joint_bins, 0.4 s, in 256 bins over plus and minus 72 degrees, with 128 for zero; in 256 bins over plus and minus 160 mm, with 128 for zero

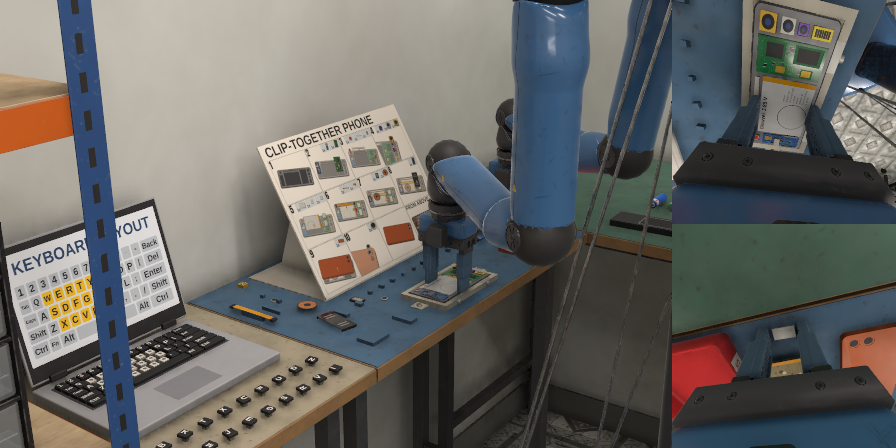R joints 22 4 94 0 -99 -109, 433 -360 12, 0 0 -100, -100 6 0, 34. L joints -33 -7 109 0 -101 123, 340 47 24, 0 0 -100, -100 0 0, 57. Torso joints 771. Base. Camera -528 1428 706, 60 -73 -33, -78 -62 -3

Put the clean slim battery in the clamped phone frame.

128 128 128 128 128 128 63 128 128 128 128 128 128 196 128 128 128 128
